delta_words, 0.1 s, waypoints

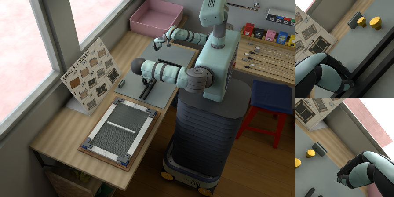R 63 1257 1568, -10 99 4, -90 -10 42, 0, tips 13 37 104, 18 44 105, 4 41 105. L -1 1359 1329, 0 100 0, 88 0 -47, 6, tips 13 -29 105, 18 -47 105, 3 -47 105. Base. Camera 1384, 0 75 66, 100 0 0

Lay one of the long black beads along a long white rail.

R right 0 tipaway 0t500502499i500498499m499500499 L up 13 tipaway 0 close 6t502484495i499509497m500505498 B500500500
